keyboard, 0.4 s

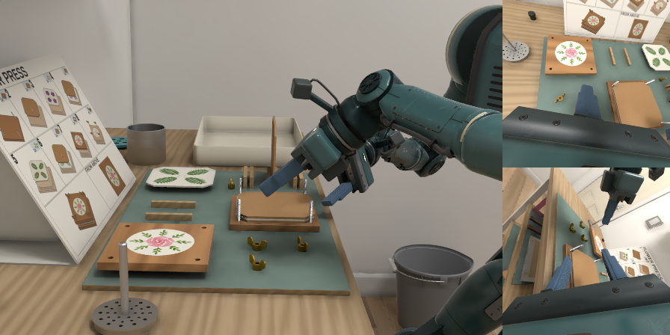R 134 318 1028, -58 22 -79, -35 -94 0, 56. L 33 275 871, -72 67 19, 26 0 97, 0. Base. Camera 392, 1 27 96, 100 -2 0

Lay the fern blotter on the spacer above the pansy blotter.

R> d2
